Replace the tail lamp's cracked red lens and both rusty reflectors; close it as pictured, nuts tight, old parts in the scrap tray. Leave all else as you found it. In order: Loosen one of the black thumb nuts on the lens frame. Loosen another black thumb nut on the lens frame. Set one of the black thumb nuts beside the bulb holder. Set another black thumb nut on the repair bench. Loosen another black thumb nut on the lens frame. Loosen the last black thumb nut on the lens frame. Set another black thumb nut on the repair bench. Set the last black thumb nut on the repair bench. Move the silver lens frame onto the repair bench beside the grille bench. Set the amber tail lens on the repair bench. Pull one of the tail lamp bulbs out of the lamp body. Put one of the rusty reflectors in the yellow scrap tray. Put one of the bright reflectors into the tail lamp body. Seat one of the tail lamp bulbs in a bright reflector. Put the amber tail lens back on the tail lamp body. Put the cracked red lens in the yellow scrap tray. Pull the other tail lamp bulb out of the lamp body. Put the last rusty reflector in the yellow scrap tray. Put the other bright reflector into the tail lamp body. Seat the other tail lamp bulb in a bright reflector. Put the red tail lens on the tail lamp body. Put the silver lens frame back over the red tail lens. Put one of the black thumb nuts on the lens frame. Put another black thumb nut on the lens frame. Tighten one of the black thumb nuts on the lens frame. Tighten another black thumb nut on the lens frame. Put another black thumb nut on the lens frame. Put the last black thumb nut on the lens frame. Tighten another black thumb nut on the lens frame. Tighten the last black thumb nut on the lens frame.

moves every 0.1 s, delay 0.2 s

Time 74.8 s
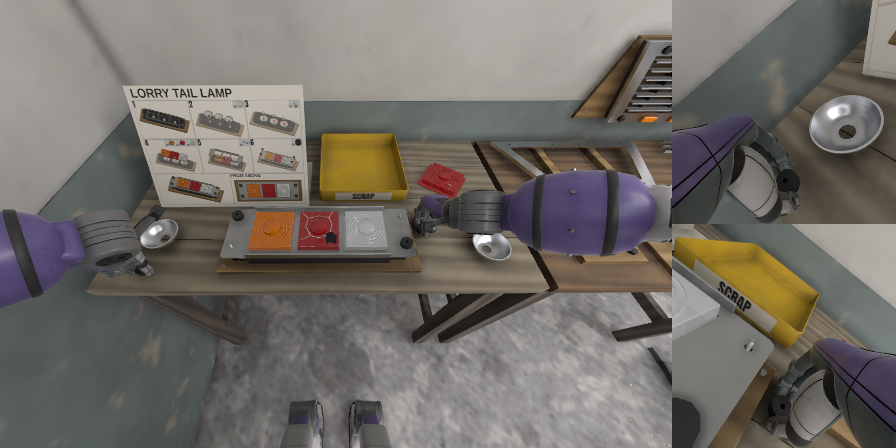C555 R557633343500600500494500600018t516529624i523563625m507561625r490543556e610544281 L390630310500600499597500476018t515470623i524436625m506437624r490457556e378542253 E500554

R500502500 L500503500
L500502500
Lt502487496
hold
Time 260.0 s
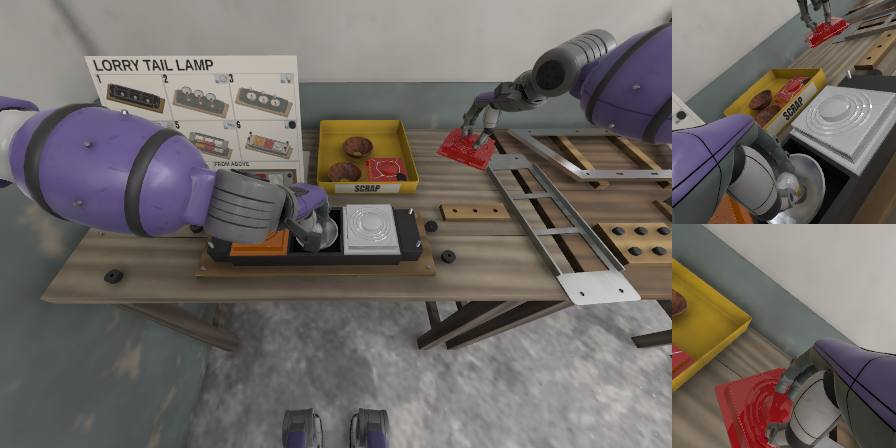C555 R581590378500600500495500600033t515522624i523570625m506571625r490543556e606532284 L490603321506600504464506407015t514467624i524437625m505436625r490457556e408529293 E500554

R459496474500512500500 L499498499t500501500i500498500m500498500
R455500473499513500500 L500496500t500507500i500495500m500495500r500501501
R456501474499513500500 L500492500t501510501i500492500m501492500r500501505
R455500473500513500500e485494515 L500483500m501495500r500503506
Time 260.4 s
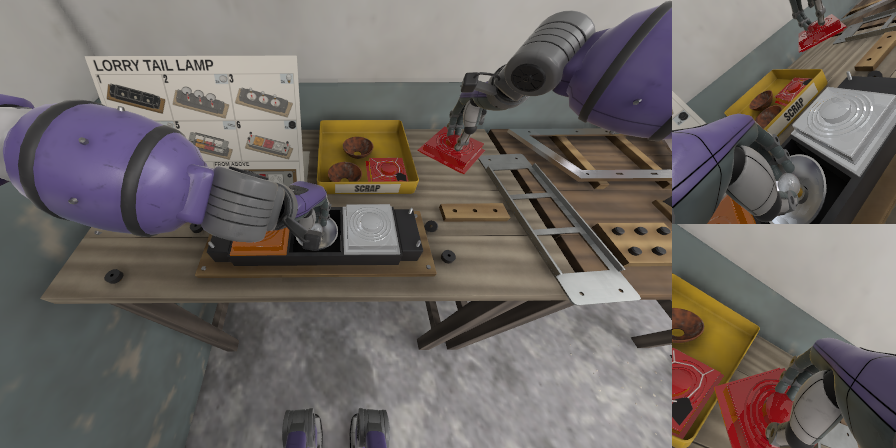C555 R565585368500600501511499599033t515522624i523570625m506571625r490543556e607528282 L490602321506600504464506407020t514469624i524434625m505433625r490457556e407528293 E500554

R456500473500513500500t502518496i500492499e482493517 L498474499t501505501r500502507
R456500473499513500500e477494520 L492466499500502500500r500501505
R456500473499512500500 L483465499500505501500t500501500
R454500473499513500500 L469477497500510501500t500501500r500500502e465484465
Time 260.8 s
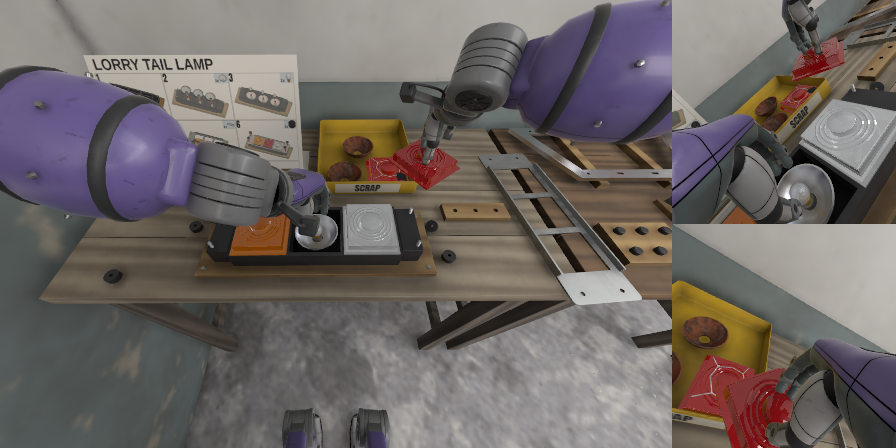C555 R546584356500600501531499595033t515522624i524570625m506571625r490543556e601525288 L489592321506600504464506407036t515479625i524427625m506427625r490460563e406523292 E500554

R454501473499513500500 L456492496499514501500
R455500473499513500500 L451500495499515501500
R455500473499513500500 L450501496499516501500
R456500473500512500500e452490518 L451499496500516502500e471517447
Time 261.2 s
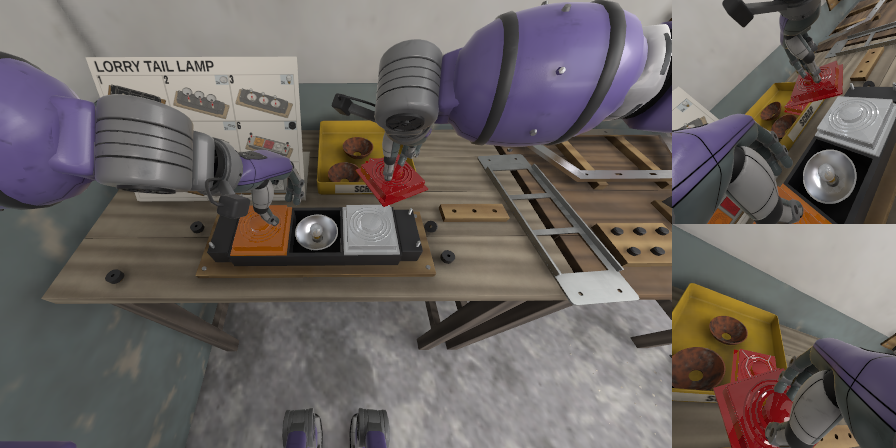C555 R527585344500600500549500587033t515522624i525570625m506571625r490543556e588525298 L474585320505600503449505414037t515480625i524427625m506427625r490460566e393518277 E500554

R457501473500512500500e446478514 L452499496500515502500e476523453
R456499473500513500500e442474509 L451500496500516502500e483523456
R457499474499513500500e444484505 L451500496500516502500
R459502475499513500500e445488501 L451501495499517502500
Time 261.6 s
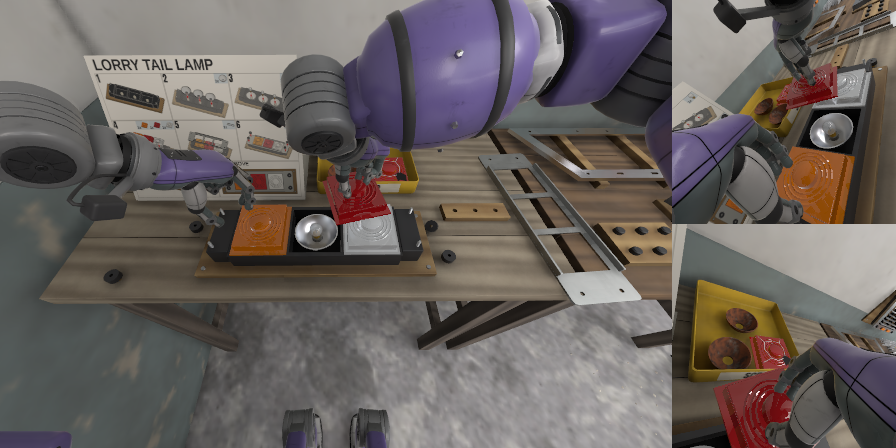C555 R508585332500600501564499577033t515522624i525570625m506571625r490543556e567520306 L453584317504600502431504428037t515480625i524427625m506427625r490460566e379524254 E500554

R464506478500511500500e453497499 L452500495499516502500
R477512486500506500500e469504499 L452500496499516502500
R491517494499502500500e488510501 L454501496499516502500
R498512499 L460501497500514501500
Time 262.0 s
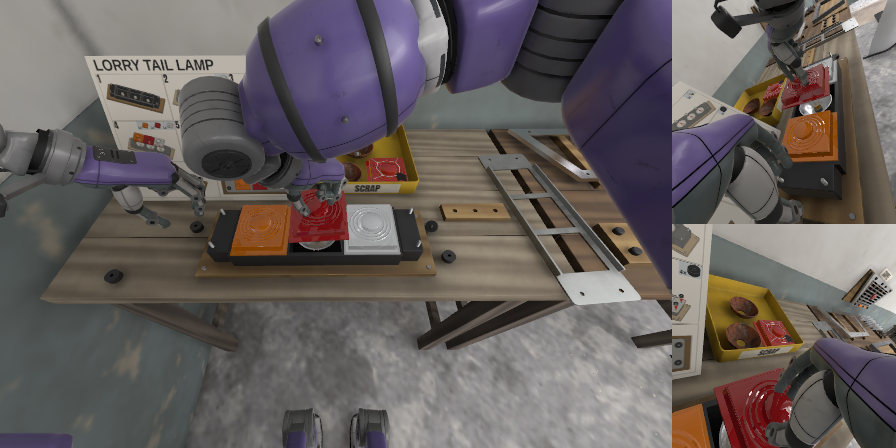C555 R491587322501600501577499564033t515522624i525570625m506571625r490543556e543515307 L432585315502600501416502446037t515480625i524427625m506427625r490460566e375531240 E500554

R500505500500500501500 L469503497500510501500
R500500500 L482502498499506502500
L494501499
Rt503519496i498492498
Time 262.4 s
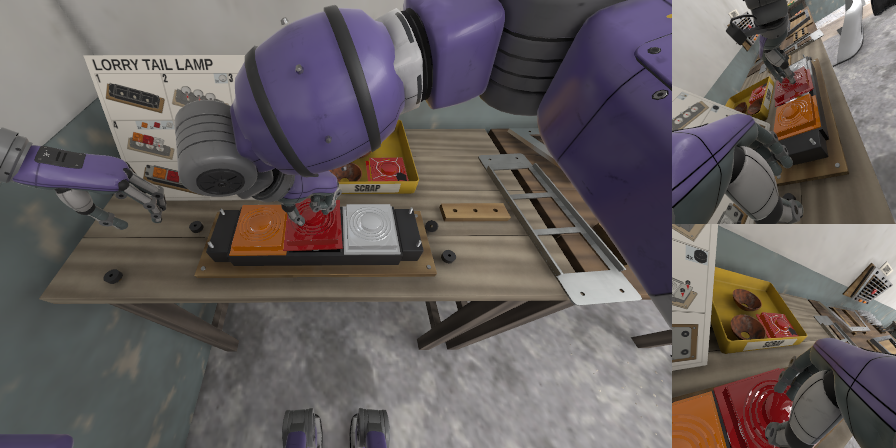C555 R490591321500600500577500563033t515522624i525570625m506571625r490543556e540518307 L416585313501600501408501462037t515480625i524427625m506427625r490460566e375532236 E500554

L500500501
hold
R500500500
R500505501502501497500
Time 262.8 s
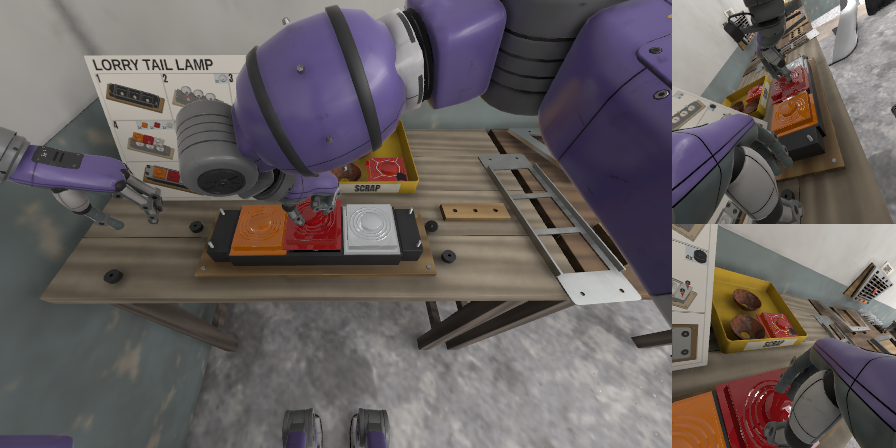C555 R490590321500600500577500564033t517522624i524570625m506570625r490543556e540518307 L415585313500600500407500463037t515480625i524427625m506427625r490460566e375532236 E500554

R499509501504503495500e487511500
R498509501503502497500t500518495e491515501
R499508500e499515502
R499505498501500500500e499511501
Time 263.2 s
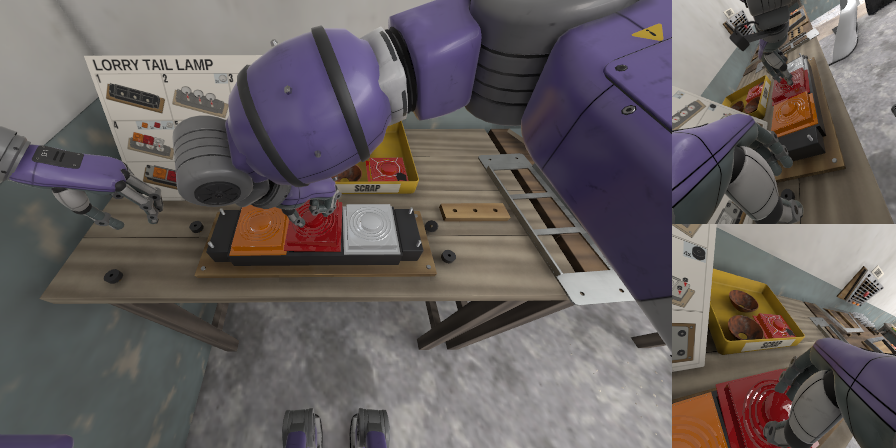C555 R490593322505600503579494561033t517522624i524570625m506570625r490543556e537520307 L415585313500600500407500463037t515480625i524427625m506427625r490460566e375532236 E500554

R498501497e500510501
R498502498499500500500e501510501
R499503499498500501500e503510501
R500504500498500502500e505507501
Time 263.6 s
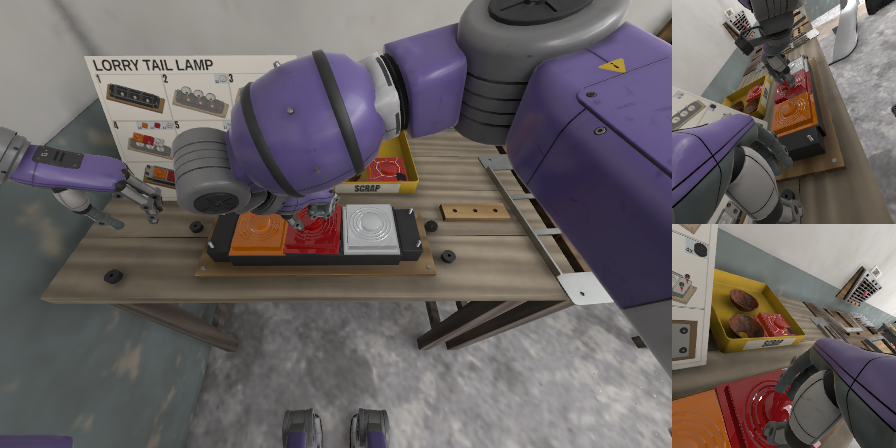C554 R489595321504600505579494561033t517522624i524570625m506571625r490543556e537525307 L415585313500600500407500463037t515480625i524427625m506427625r490460566e375532236 E500554

R501505501498500502500e505504501
R501505501498499502500e505501501
R501505502498499501500e502496500
R501505502499500500500
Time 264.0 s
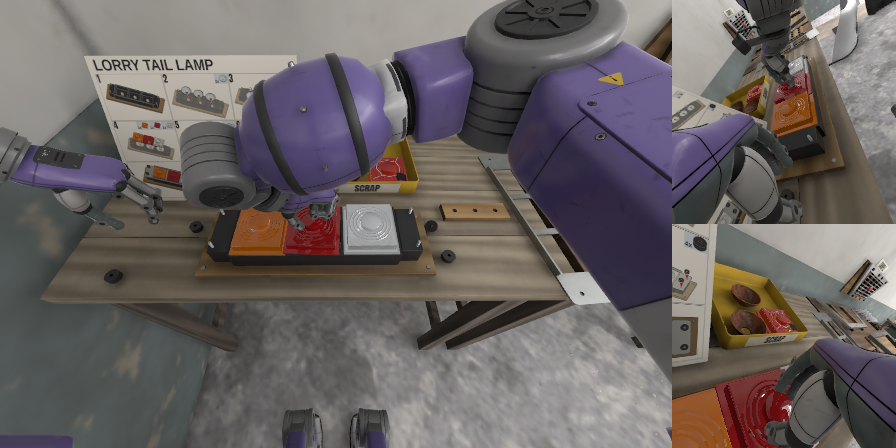C555 R489595321502600501579498561033t516523624i524571625m506571625r490543556e539528308 L415585313500600500407500463037t515480625i524427625m506427625r490460566e375532237 E500554

R501505501
hold
hold
R500497501t500518496e498491499
R500491501e498482498
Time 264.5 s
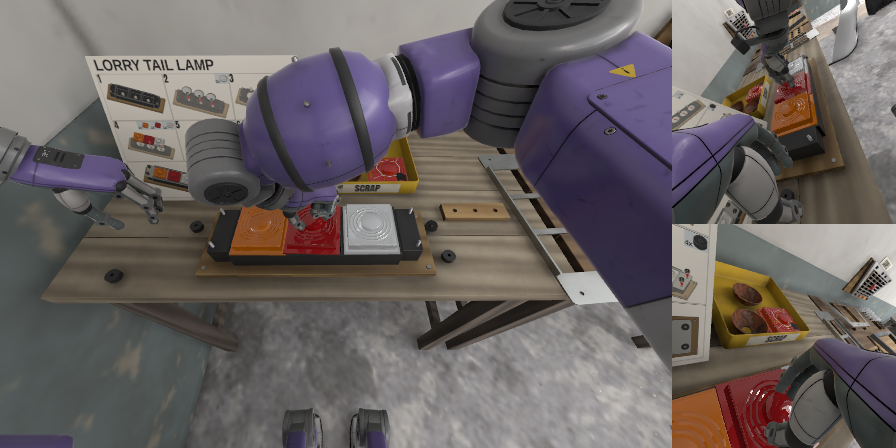C554 R489595322500600500579500562033t516522624i524570625m506570625r490543556e540526308 L415585313500600500407500463037t515480625i524427625m506427625r490460566e375532237 E500554

R500491500e498484498 L500500500
R500495499
hold
hold
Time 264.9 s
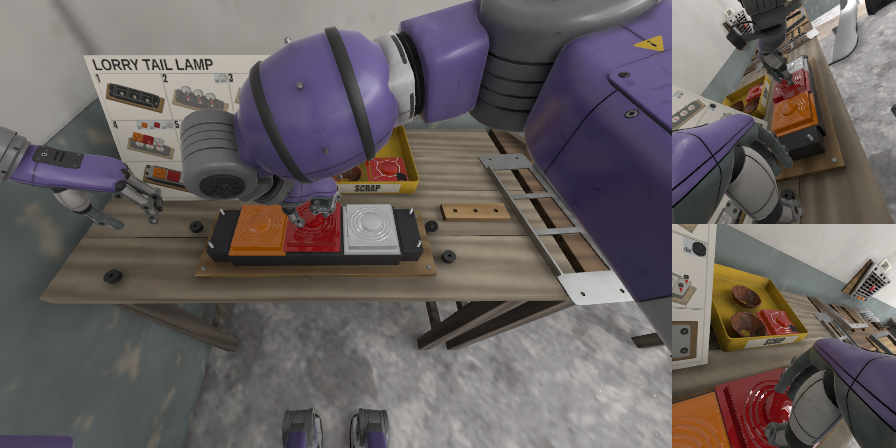C555 R489593322500600500579500562033t516522624i524570625m506570625r490543556e539521307 L415585313500600500407500463037t515480625i524427625m506427625r490460566e375532236 E500554

R500501501497499503500
R500502501495499505500
R501504500
R501506500499500501500
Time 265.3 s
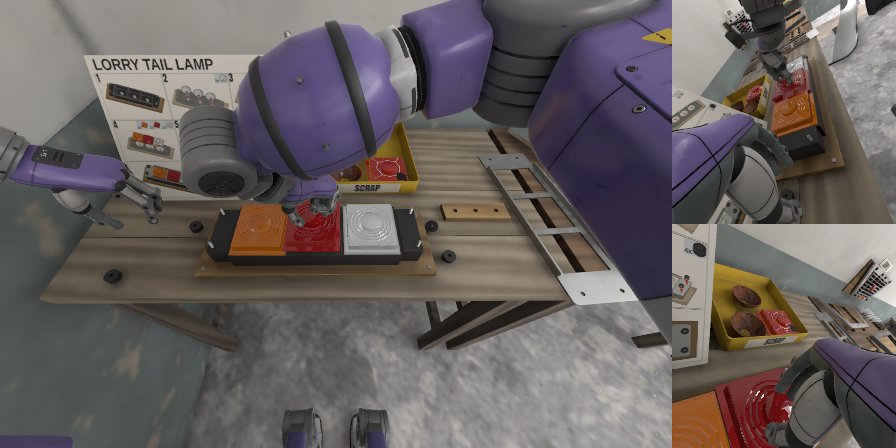C555 R489593322499600498578502562033t516522624i524570625m506570625r490543556e540521307 L415585313500600500407500463037t515480625i524427625m506427625r490460566e375532236 E500554

R502504502
R503501503
R502501502501500499500
R501502501
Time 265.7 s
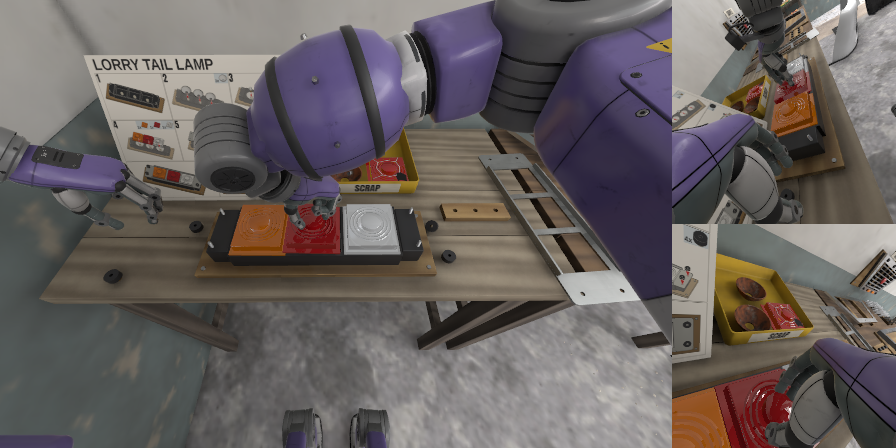C555 R490594322496600495578506562033t516522624i524570625m506570625r490543556e543522308 L415585313500600500407500463037t515480625i524427625m506427625r490460566e375532236 E500554

R499503499502500498500
R498503499503500497500
R498503499
R498503499501500499500e496507500
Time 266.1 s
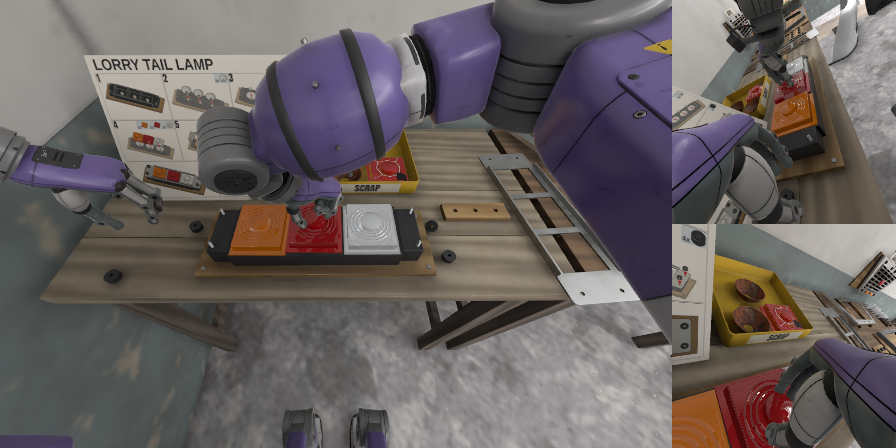C555 R490595322498600497578504562033t515522624i524570625m506570625r490543556e542523308 L415585313500600500407500463037t515480625i524427625m506427625r490460566e375532236 E500554

R498504499501500499500e499510501
R499504499e497504500
Re498502500
hold
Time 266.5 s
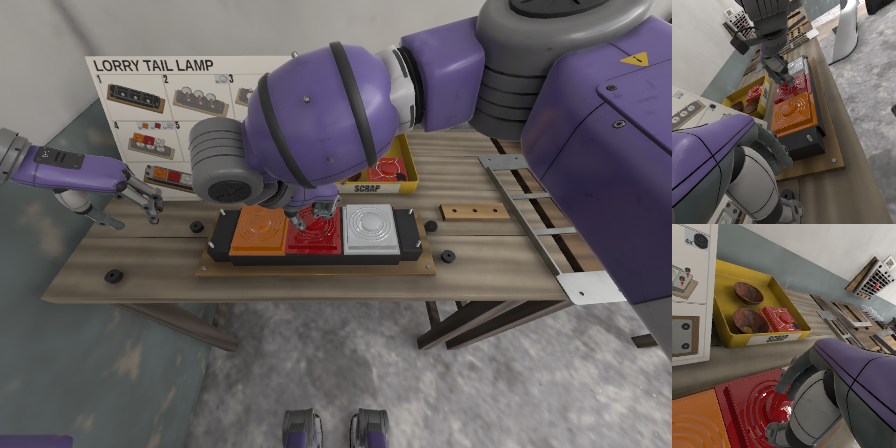C554 R489596322499600499578501562033t515522624i524570625m506571625r490543556e540525308 L415585313500600500407500463037t515480625i524427625m506427625r490460566e375532237 E500554

R500502499
R500496499e497493499
R500490500e496487498
R500490500
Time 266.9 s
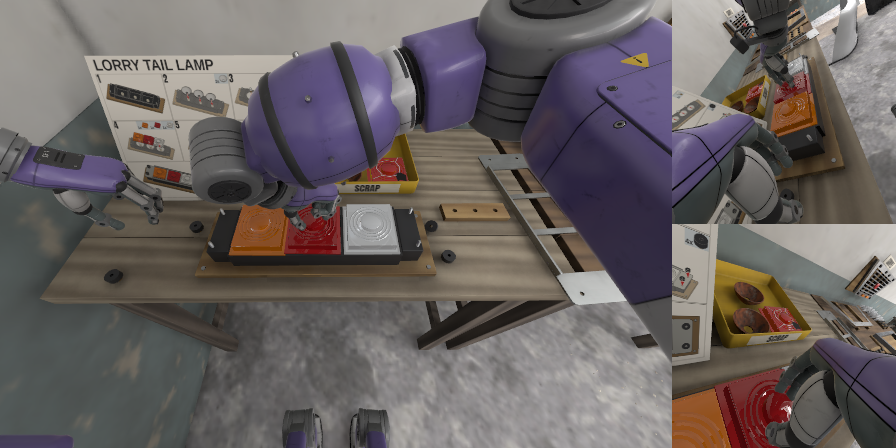C555 R490596322499600499578501562033t515522624i524570625m506571625r490543556e540524308 L415585313500600500407500463037t515480625i524427625m506427625r490460566e375532237 E500554

hold
hold
hold
R499501499502500497500e494504500
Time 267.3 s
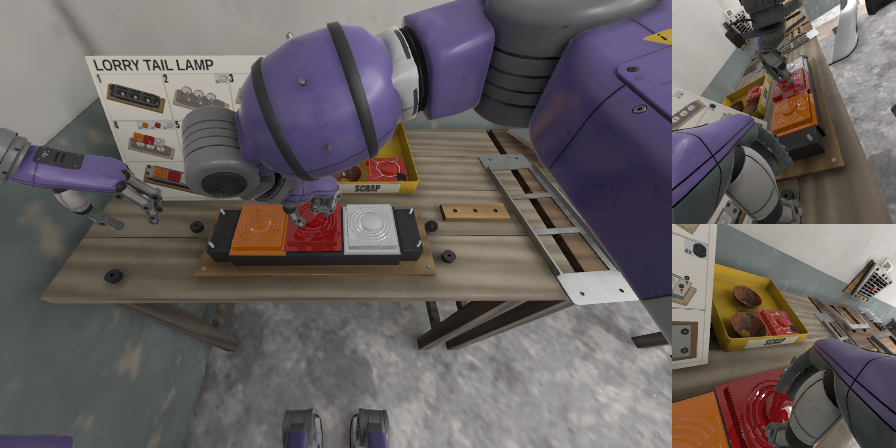C555 R490593322500600500578500562033t515522624i524570625m506571625r490543556e540521307 L415585313500600500407500463037t515480625i524427625m506427625r490460566e375532236 E500554

R498502499505500495500e490509500
R498505499504500496500
R499506499e496509500
R499505498e500512501
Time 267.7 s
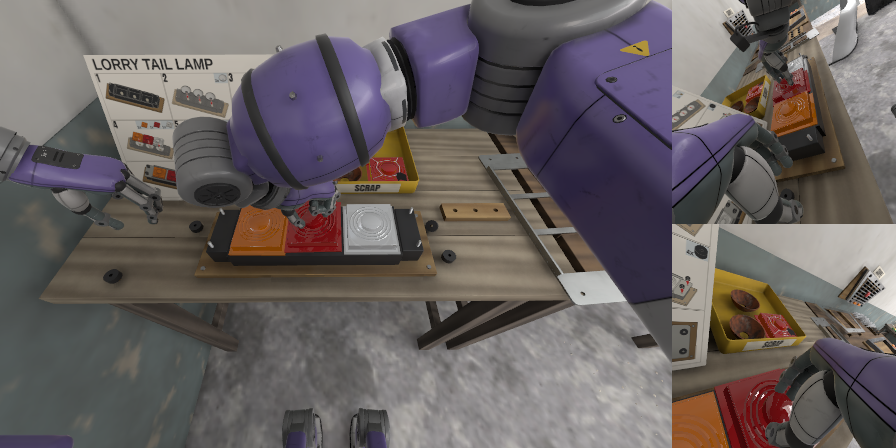C555 R489593321505600504578494562033t515522624i524570625m506571625r490543556e538523307 L415585313500600500407500463037t515480625i524427625m506427625r490460566e375532236 E500554

R498502498e501511501
R498502498499500500500e502511501
R499503499499500501500e503510501
R500504499498500502500
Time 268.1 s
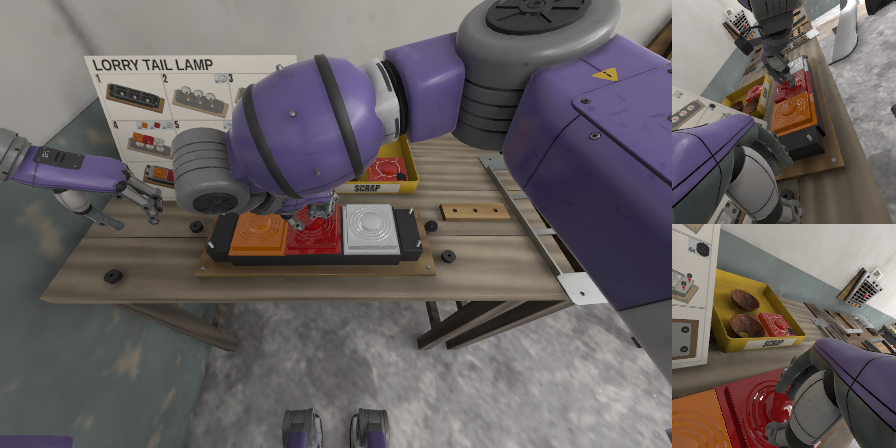C555 R489595321505600504578494562033t515523624i524570625m506571625r490543556e537527307 L415585313500600500407500463037t515480625i524427625m506427625r490460566e375532236 E500554

R501505500497500502500
R501506501497499502500
R501506501e503497500
R501506501499500500500e500496500
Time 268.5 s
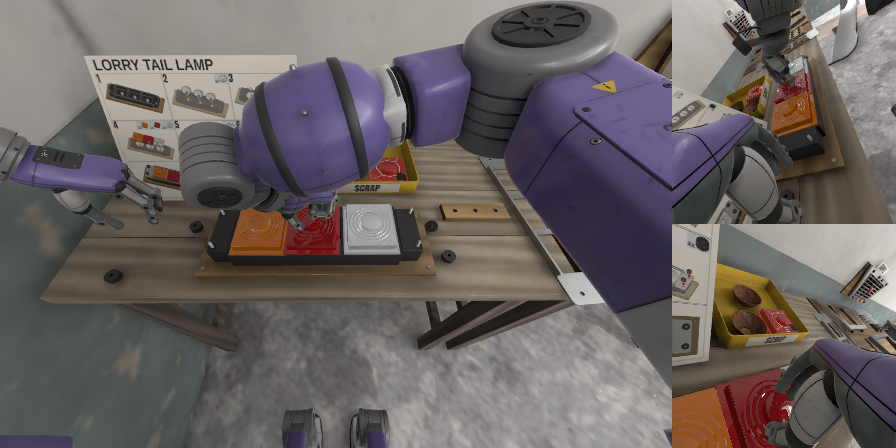C555 R489595321502600501578498562033t515523624i524571625m506571625r490543556e539529308 L415585313500600500407500463037t515480625i524427625m506427625r490460566e375532236 E500554

hold
hold
hold
R501500500
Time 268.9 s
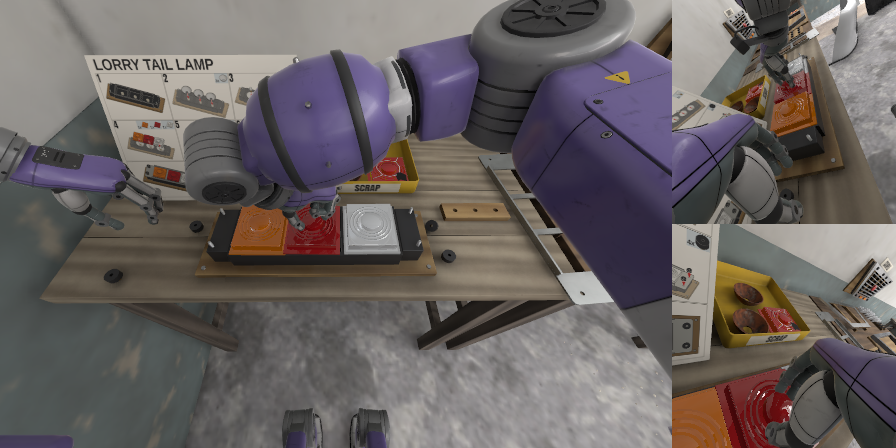C554 R489595322501600500578500562033t515522624i524570625m506571625r490543556e540528308 L415585313500600500407500463037t515480625i524427625m506427625r490460566e375532237 E500554

R501496500e499490499
R502494502498499502500e504485499
R503495502496498504500e511489500
R503500501496499503500e509498501
R501503501
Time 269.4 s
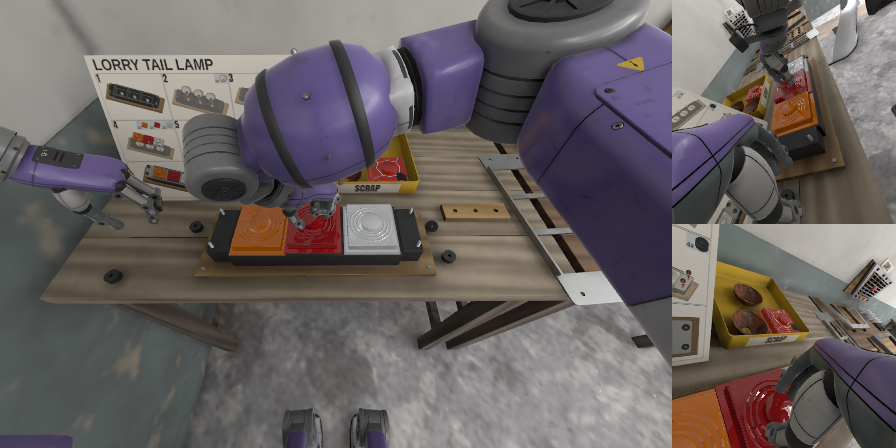C555 R490594321500600498578501563033t515522624i524570625m506571625r490543556e541525308 L415585313500600500407500463037t515480625i524427625m506427625r490460566e375532236 E500554

R501503502
R502502502
R502502501501500500500
R500502500502500499500
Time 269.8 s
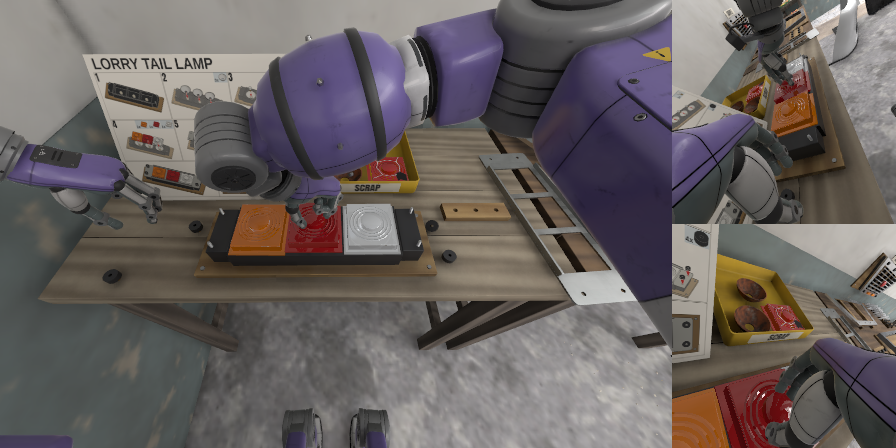C555 R490594322497600495577505563033t515522624i524570625m506571625r490543556e543524308 L415585313500600500407500463037t515480625i524427625m506427625r490460566e375532236 E500554

R499503499502500498500
R499503499503500497500
R498503499
R498502499501500499500
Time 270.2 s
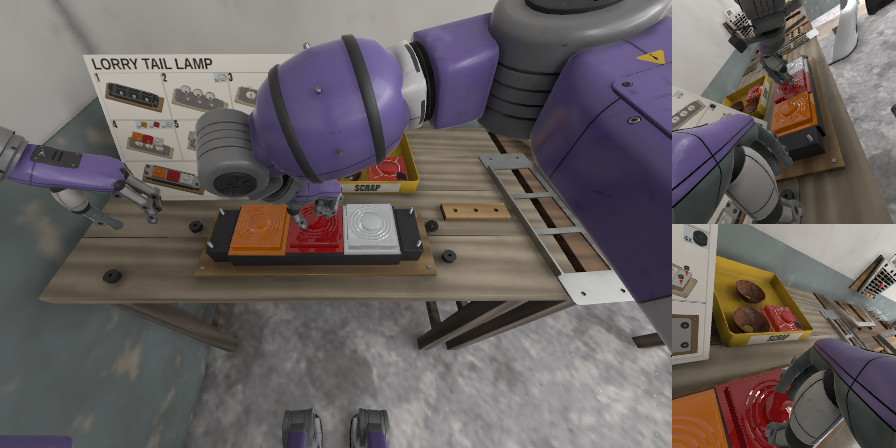C555 R491595322499600497577503563033t515522624i524570625m506571625r490543556e542524308 L415585313500600500407500463037t515480625i524427625m506427625r490460566e375532236 E500554

R499502499
hold
hold
Rt501509498i500496499m500495498
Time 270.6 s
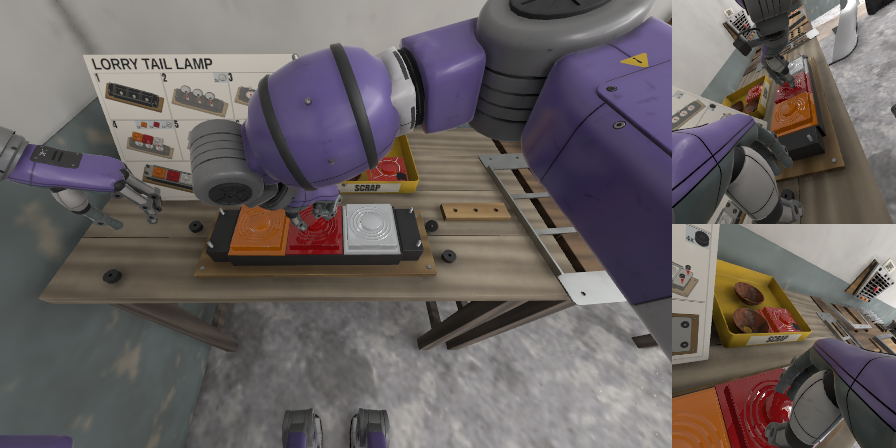C555 R490596322501600499578500563034t516522624i524570625m506571625r490543556e540524308 L415585313500600500407500463037t515480625i524427625m506427625r490460566e375532236 E500554

Rt500499500i500499500m500499500
Ri500501500m500501500
Rt500498500i500502500m500501500
Rt500498500i500502500m500502500
Rt500497500i500503500m500503500
Rt500491500i500509500m500508500r500499504
Rt500490500i500511500m500509500r500499505
R500501500t499491500i500510500m500508500r500499505
R500501500t499494500i499507500m500505500r500499505
Rt500499500r500499505
